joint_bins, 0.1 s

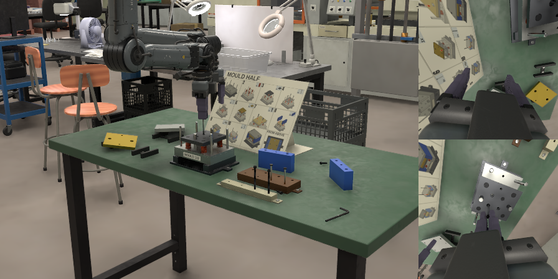R joints -6 7 -49 97 -2 -88 70, 257 11 167, 0 0 -100, -31 -95 0, 8. L joints -17 2 1 104 -54 -87 -17, 300 200 170, 0 0 -100, -94 -34 1, 80. Torso joints 766. Base. Camera 116 -1790 622, 9 95 -29, 100 -9 -2

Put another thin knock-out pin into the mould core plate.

128 128 128 127 128 129 128 0 128 128 128 128 128 128 128 218 128 128 128 128
